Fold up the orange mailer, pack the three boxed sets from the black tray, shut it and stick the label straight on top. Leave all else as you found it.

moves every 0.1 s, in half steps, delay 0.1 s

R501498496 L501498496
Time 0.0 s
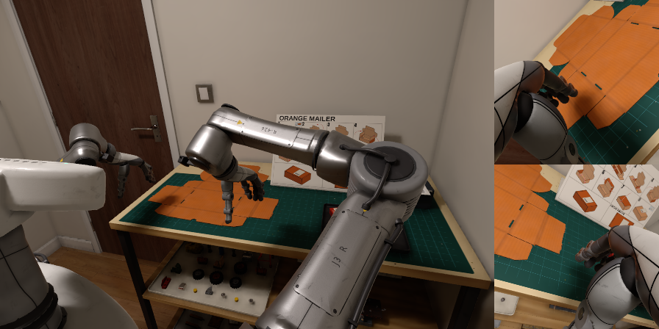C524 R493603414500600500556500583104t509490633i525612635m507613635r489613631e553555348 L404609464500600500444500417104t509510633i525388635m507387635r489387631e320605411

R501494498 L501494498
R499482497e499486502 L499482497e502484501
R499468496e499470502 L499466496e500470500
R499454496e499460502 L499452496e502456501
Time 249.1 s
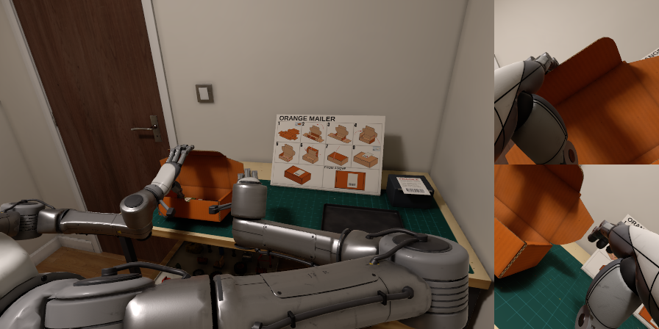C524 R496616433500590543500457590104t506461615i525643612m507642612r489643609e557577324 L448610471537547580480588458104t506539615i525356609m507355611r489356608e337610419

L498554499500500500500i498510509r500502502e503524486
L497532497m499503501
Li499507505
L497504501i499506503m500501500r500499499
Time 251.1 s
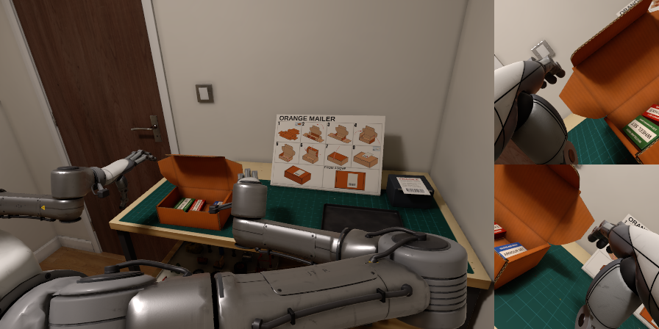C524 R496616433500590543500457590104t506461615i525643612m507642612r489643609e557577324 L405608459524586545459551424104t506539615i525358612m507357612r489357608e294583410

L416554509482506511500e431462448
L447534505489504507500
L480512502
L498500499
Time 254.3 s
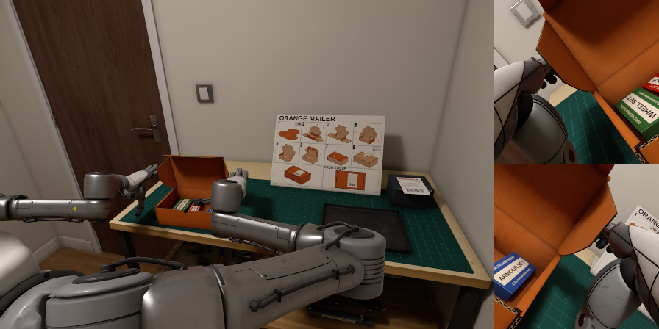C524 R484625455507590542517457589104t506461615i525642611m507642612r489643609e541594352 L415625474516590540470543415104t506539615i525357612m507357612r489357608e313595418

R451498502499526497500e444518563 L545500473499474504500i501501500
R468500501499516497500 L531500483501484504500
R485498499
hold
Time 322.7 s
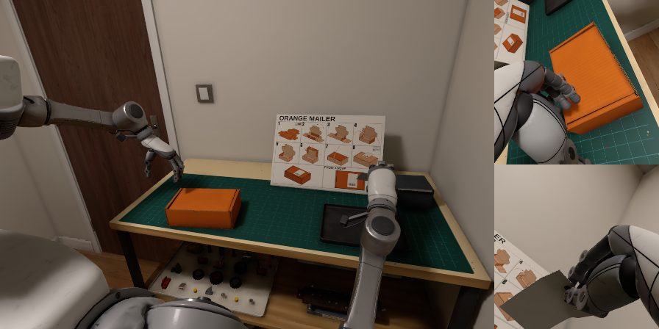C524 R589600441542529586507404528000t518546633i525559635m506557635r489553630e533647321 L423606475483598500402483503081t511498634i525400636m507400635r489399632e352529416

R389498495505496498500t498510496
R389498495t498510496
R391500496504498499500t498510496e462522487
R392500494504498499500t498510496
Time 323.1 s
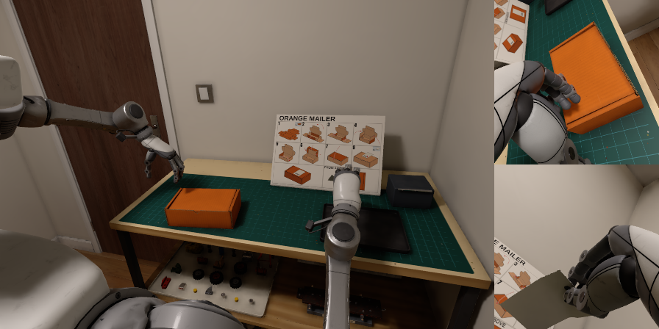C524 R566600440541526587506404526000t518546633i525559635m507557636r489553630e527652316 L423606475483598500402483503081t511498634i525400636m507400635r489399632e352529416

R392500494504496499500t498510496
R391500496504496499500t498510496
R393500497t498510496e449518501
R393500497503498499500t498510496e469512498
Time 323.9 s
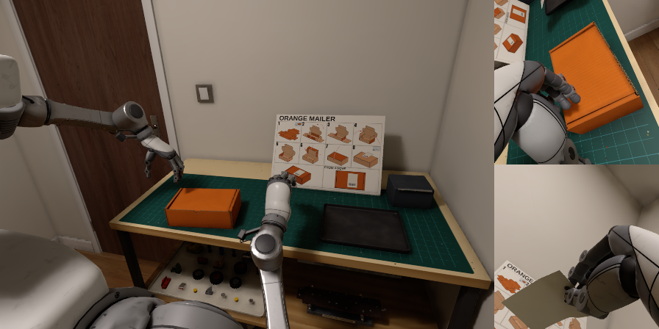C524 R520602439539521590504402521000t518546633i525558635m507557635r489553630e511659314 L423606475483598500402483503081t511498634i525400636m507400635r489399632e352529416

R391502496504498499500t498511496e503496516
R394502495504496499500t498510496e498494523
R394502499503496499500t498510496e498490531
R395504504503498499500t498510496e494488540
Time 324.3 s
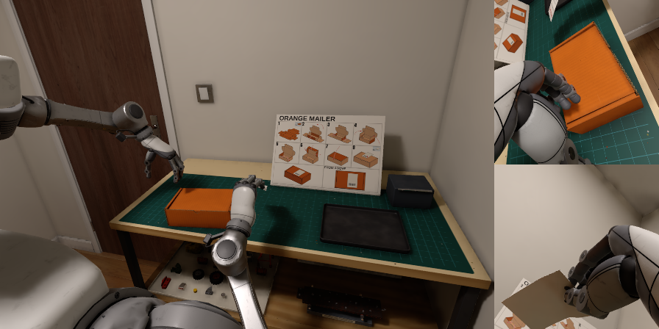C524 R497602439538518591503402518000t518546633i525558635m507557635r489553630e510658318 L423606475483598500402483503081t511498634i525400636m507400635r489399632e352529416

R396506513503498499500t498510496e499480557
R398510524t498510496e504472573
R405512537500498500500t497510496e493466582
R408514546t497510496e464474574
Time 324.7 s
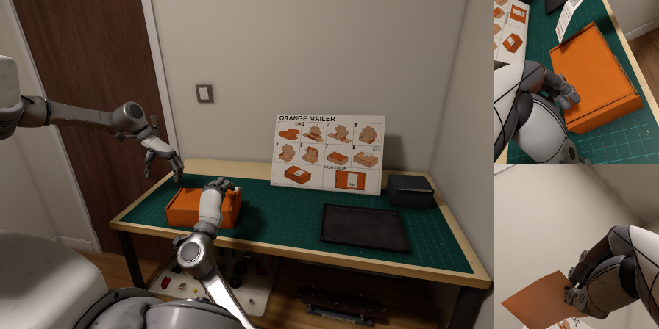C524 R475605444537516591503401516000t518545633i525558635m507557635r489553630e509653332 L423606475483598500402483503081t511498634i525400636m507400635r489399632e352529416

R410514551t497510496e440480564
R414516553t497510496
R441510535t497510496
R477502511t497510496m500496498
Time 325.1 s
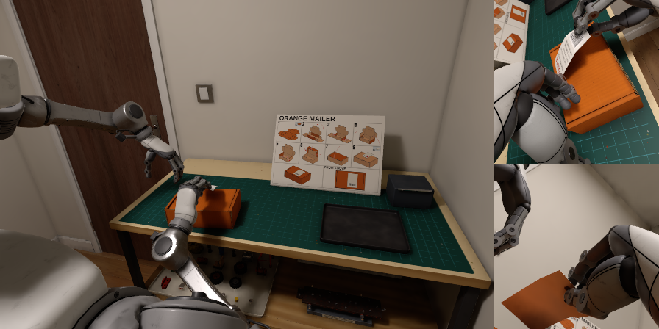C524 R458608454537516591503401516000t518545633i525558635m507557635r489553630e497649343 L422606475483598500402483503081t511498634i525400636m507400635r489399632e352529416

Rt497510496
Rt497510496
R503498499t497510496
Rt497510496
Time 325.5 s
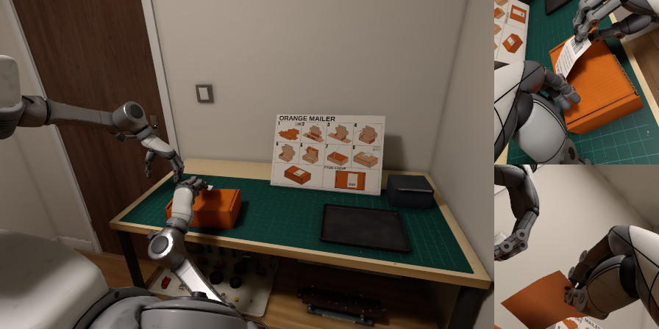C524 R458608455537517591503401517000t518545633i525558635m507557635r489553630e497649343 L423606475483598500402483503081t511498634i525400636m507400635r489399632e352529416

R501502498499502496500t497510496
R499514496498506480500t497510496
R500520494497506473500t497510496
R501512496497504484500t497510496
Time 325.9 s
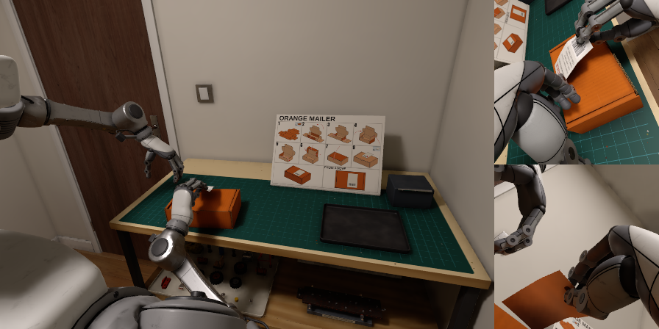C524 R457610454541514590492402518000t518545633i525558635m507557635r489553630e498649343 L423606475483598500402483503081t511498634i525400636m507400635r489399632e352529416

Rt497510496
Rt497510497
R501498496t497510497
R501498496t497510496
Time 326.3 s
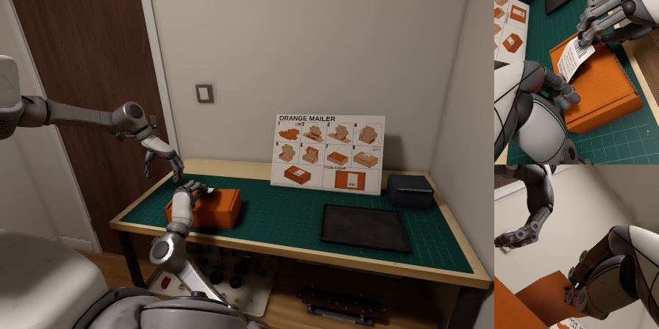C524 R457611454542513590490402519000t518545633i525558635m507557635r489553630e499649343 L423606475483598500402483503081t511498634i525400636m507400635r489399632e352529416

Rt497510496
R503498497t497510496
R505500498t497510496
R505500498t497510496
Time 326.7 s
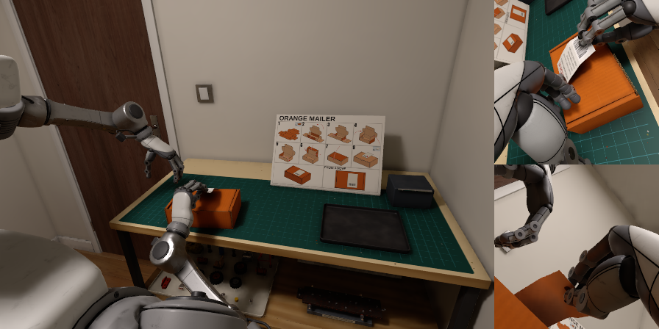C524 R458611454542513590490402519000t518545633i525558635m507557635r489553630e499649343 L423606475483598500402483503081t511498634i525400636m507400635r489399632e352529416

Rt497510497
Rt497510497
Rt497510497
R501502496t497510496i498493497 L515502495501500498500
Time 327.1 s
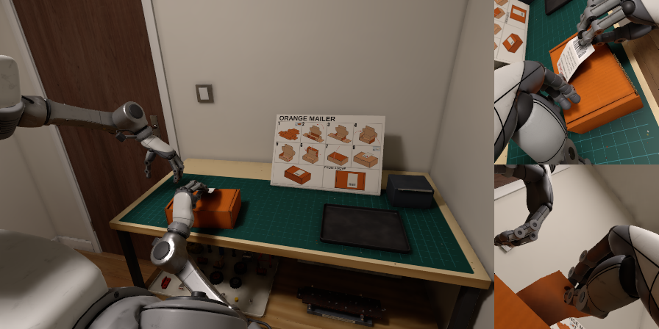C524 R458611454542513590490402519000t518546634i525558635m507557636r489553630e499649343 L423606475483598500402483503081t511498634i525400636m507400635r489399632e352529416

R501514496496500501500t497510496 L545516492501500492500
R503524497487500502500t497510496 L572526489499500485500
R501522496478500503500t497510496 L582530490500500483500
R501514496473500505500t497510496e477510486 L584532489500500481500
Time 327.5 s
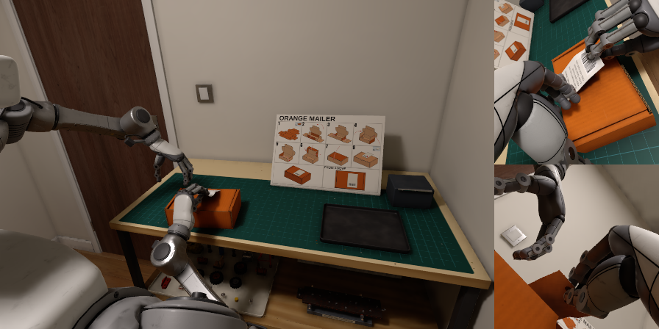C524 R458616454542522588491404528000t518545633i524558635m507557636r489553630e497651340 L436611473491600500400491503081t511498634i525400636m507400635r489399632e357534419

R499508496470500507500t497510496i499494497e484502499 L582530488502500482500
R499504496473500505500t497510496e491498507 L570526488501498484500
R501500496484500503500t497510496 L541514493
R501498496t497510497
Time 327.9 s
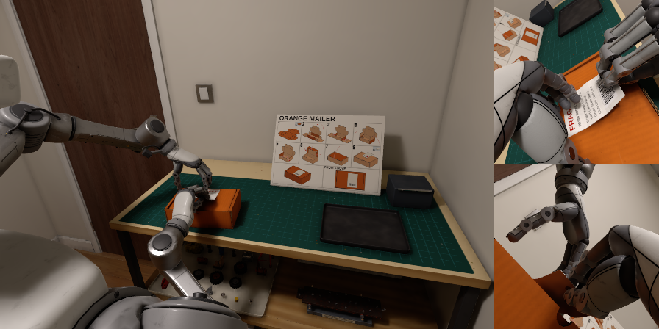C524 R458618454541539583495411545000t518546633i524558634m507557636r489553630e495651340 L450617472501600500400501503081t511498634i525400636m507400635r489399632e362541422

Rt497510497
Rt497510497
Rt497510496
Rt497509496
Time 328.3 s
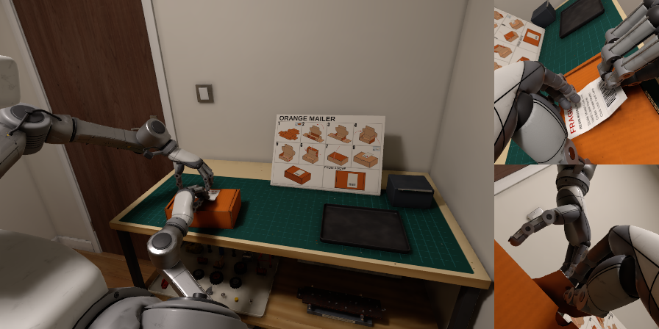C524 R458618453541539582495411545000t518546634i524559634m507557636r489553630e494651340 L450617472502600500400502502081t511498634i525400636m507400635r489399632e361541422

Rt497509496 L505498498
Rt497509497
Rt496510497
Rt496510497
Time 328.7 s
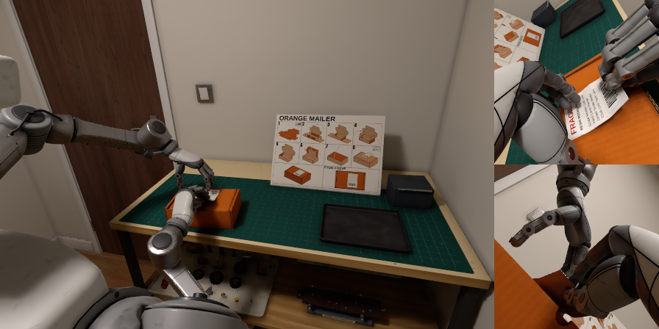C524 R458618453541539582495411545000t518546633i524559634m507557636r489553630e494651340 L450617472502600500400502502081t511498634i525400636m507400635r489399632e362542422

Rt496510496
Rt497508497i500494498m499496498
Rt499503499i500498499m500498499 L501506496
Rt500499500i499500500m500501500 L501518496
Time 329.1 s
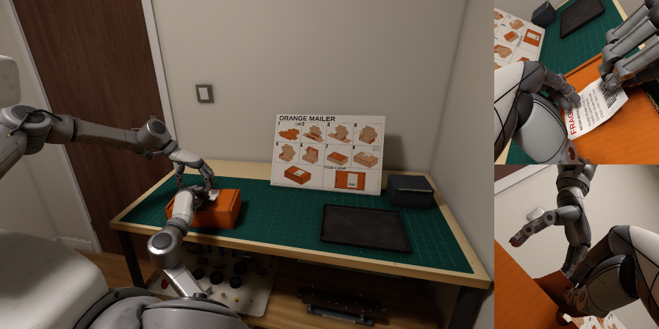C524 R458618453541539583495411545000t518546634i524559634m507557636r489553630e494651340 L450617472502600500400502502081t511498634i525400636m507400635r489399632e362542422

Ri499501500r500501500 L501524496
Rt500499500m500501500r500502500 L501526498
Rt500499500i500501500m500501500 L501526498
Rt500498500i500503500m500503500r500503500 L501528496
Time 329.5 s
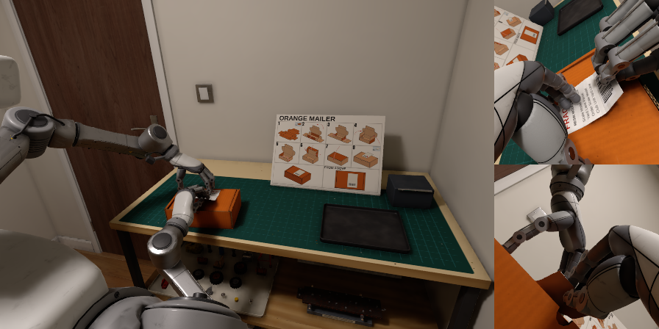C524 R458618454541539583495411545000t517543634i523560634m507558636r489555630e495651340 L450621472503600500400503502082t511498634i525400636m507401635r489399632e362545423

Rt499496500i500504500m500505500r500504500 L499530496
Rt500497499i500503500m500504500r500504500 Lt500499500
Rt500498499i500501500
Ri500498500 Lt500498500
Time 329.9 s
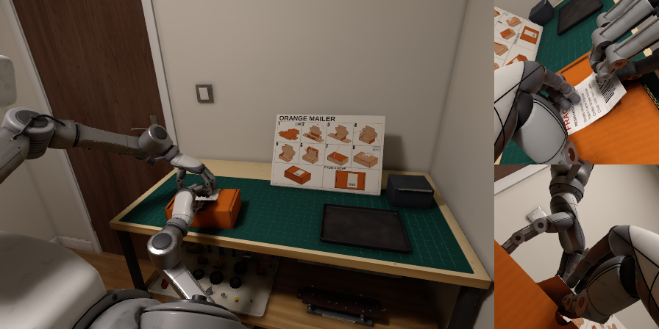C524 R458618453541539583495411545010t516538634i523563634m507563636r489559630e495651340 L451622472502600501400502502082t510499634i525401636m507401635r489399632e363545423

R501496498t500501499 Lt500497500m500499501
Rt501503499
hold
Rt501504499 Lt501496500m500499501
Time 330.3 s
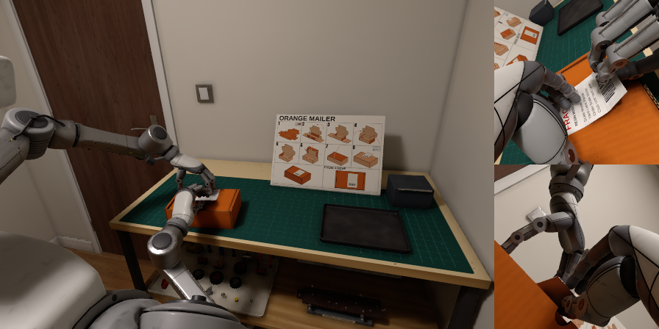C524 R458618453541539583495411545009t516537634i523561634m507563636r489559630e495651340 L451622472502600501400502502083t510499633i525401635m507401635r489399632e362545423

hold
Rt501504499 Lm500498502
Rt501504499 L499528497t501496501
Rt501504499
